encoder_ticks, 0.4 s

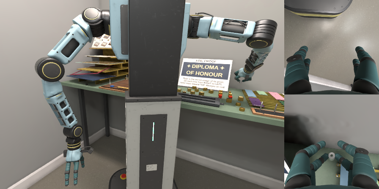R joints 100 127 -123 85 -44 13 -146, 291 -746 892, 75 -38 -55, -45 -89 -1, 28, tips 18 -22 131, 19 22 131, -19 15 130, -19 -15 130. L joints -34 42 -44 68 25 -24 34, -41 357 480, -19 0 -98, -98 0 19, 112, tips 19 66 131, 19 -66 131, -19 -66 131, -19 66 131. Torso joints 700. Base. Camera -666 115 1074, 95 -13 -29, -13 -99 2
3186,3489,644,3019,1545,2194,390,28,18,-22,131,19,22,131,-19,15,130,-19,-15,130,1664,2522,1548,2817,2328,1776,2438,112,19,66,131,19,-66,131,-19,-66,131,-19,66,131,700,0,0,2048

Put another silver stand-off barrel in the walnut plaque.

3162,3675,748,3165,1526,2369,281,28,19,-22,131,19,22,131,-19,9,129,-19,-10,128,1665,2522,1548,2817,2329,1776,2438,112,19,66,131,19,-66,131,-19,-66,131,-19,66,131,700,0,0,2048
